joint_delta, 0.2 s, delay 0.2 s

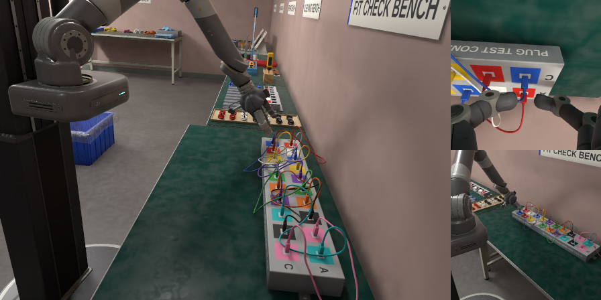R joints -62 50 -20 101 -48 11 -6, 589 426 853, 54 9 -84, -16 99 0, 22, tips 0 -24 158, 30 122 160, 0 22 160, -30 122 160. Torso joints 781. Base. Camera 689 -799 1280, -20 90 -39, 97 24 6

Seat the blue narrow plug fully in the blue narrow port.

R501480506511498513490500t500500500i500504496m500500500r500504496 B500500500
